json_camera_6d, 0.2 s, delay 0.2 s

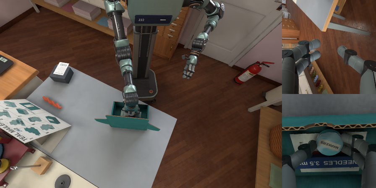R -69 130 916, -7 43 90, 99 10 3, 41, tips 0 -29 145, 12 28 147, -12 29 147. L 321 -127 919, -32 93 19, -11 -24 96, 30, tips 0 24 146, 12 -23 147, -12 -23 147. Base. Camera 914, 7 -44 -90
{"right": {"position": [-0.069, 0.130, 0.916], "rotation": [0.074, -0.898, 0.433, 0.995, 0.097, 0.032], "gripper": 0.041, "thumb": [0.000, -0.029, 0.145], "index": [0.012, 0.028, 0.147], "middle": [-0.012, 0.029, 0.147]}, "left": {"position": [0.321, -0.127, 0.919], "rotation": [-0.943, -0.284, -0.176, -0.109, -0.239, 0.965], "gripper": 0.030, "thumb": [0.000, 0.024, 0.146], "index": [0.012, -0.023, 0.147], "middle": [-0.012, -0.023, 0.147]}, "base": [0.000, 0.000, 0.000]}

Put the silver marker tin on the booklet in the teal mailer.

{"right": {"position": [-0.070, 0.131, 0.919], "rotation": [0.076, -0.896, 0.438, 0.995, 0.098, 0.029], "gripper": 0.026, "thumb": [0.000, -0.016, 0.142], "index": [0.012, 0.018, 0.145], "middle": [-0.012, 0.018, 0.144]}, "left": {"position": [0.322, -0.127, 0.920], "rotation": [-0.943, -0.283, -0.174, -0.107, -0.239, 0.965], "gripper": 0.030, "thumb": [0.000, 0.024, 0.146], "index": [0.012, -0.023, 0.147], "middle": [-0.012, -0.023, 0.147]}, "base": [0.000, 0.000, 0.000]}
